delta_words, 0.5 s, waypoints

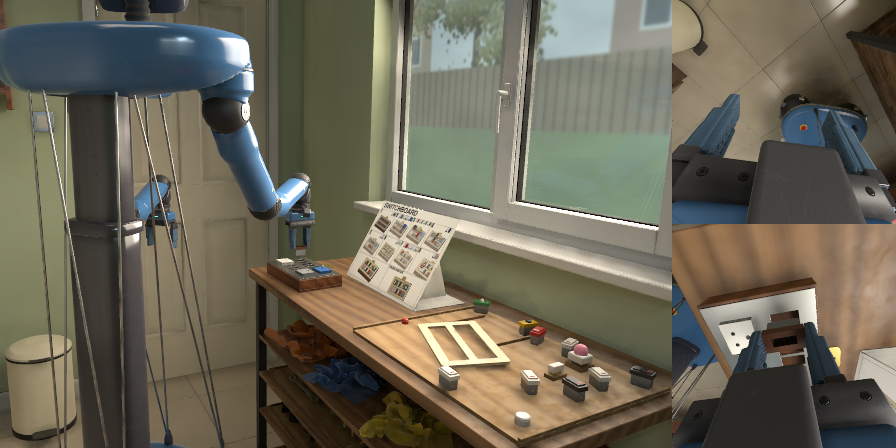R -122 446 1948, 0 100 0, 86 0 51, 44. L -645 471 2032, 0 100 0, 94 0 -35, 94. Base. Camera 548, 0 18 98, 100 -2 0

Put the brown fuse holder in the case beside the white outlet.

R right 1 down 13 near 1 tipaway 0 close 10 L right 0 B500500500
